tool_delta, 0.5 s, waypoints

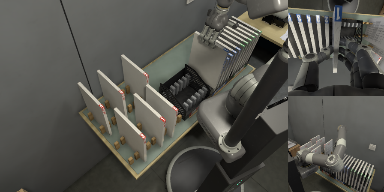R 338 836 937, -6 100 -6, -73 -9 -67, 10, tips 0 -18 176, 30 16 178, 0 16 178, -30 16 178. Base. Camera 1261, -1 82 58, 100 2 0

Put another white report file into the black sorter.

R490497558500499500490t500522490i500488495m500488495r500487495 B500500500
